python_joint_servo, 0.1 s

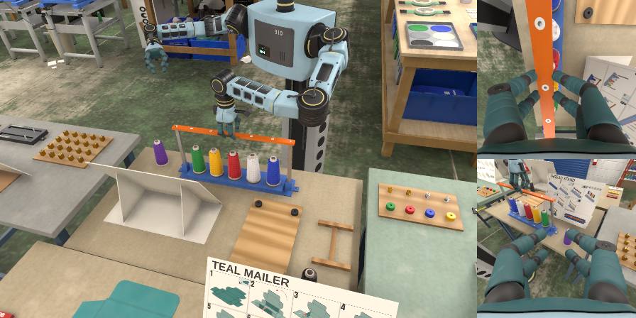R joints -40 61 50 83 134 -92 3, 364 -478 342, 43 81 -40, 88 -47 0, 28, tips 18 -22 131, 19 22 131, -19 22 131, -19 -22 131. L joints 69 28 -78 107 -107 97 106, 410 48 243, 0 0 -100, 87 49 0, 17, tips 18 0 129, 19 -34 131, -19 -33 131, -19 0 128. Torso joints 832. Base. Camera 1032 845 968, -49 -59 -64, -73 68 -7
right.servo_j([-0.694, 1.072, 0.880, 1.449, 2.338, -1.602, 0.054])
right.gripper.move(0.028)
right.move_thumb(0.018, -0.022, 0.131)
right.move_index(0.019, 0.022, 0.131)
right.move_middle(-0.019, 0.022, 0.131)
right.move_ring(-0.019, -0.022, 0.131)
left.servo_j([1.211, 0.482, -1.368, 1.868, -1.867, 1.687, 1.843])
left.gripper.move(0.017)
left.move_thumb(0.018, 0.000, 0.129)
left.move_index(0.019, -0.034, 0.131)
left.move_middle(-0.019, -0.033, 0.131)
left.move_ring(-0.019, 0.000, 0.128)
torso.move(0.832)
base.move(0.000, 0.000, 0.000)

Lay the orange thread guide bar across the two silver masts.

right.servo_j([-0.694, 1.072, 0.879, 1.448, 2.339, -1.602, 0.054])
right.move_middle(-0.019, 0.023, 0.131)
right.move_ring(-0.019, -0.023, 0.131)
left.servo_j([1.206, 0.481, -1.373, 1.866, -1.874, 1.680, 1.842])
left.gripper.move(0.002)
left.move_thumb(0.018, -0.018, 0.117)
left.move_index(0.019, 0.004, 0.117)
left.move_middle(-0.019, 0.004, 0.117)
left.move_ring(-0.019, -0.027, 0.107)
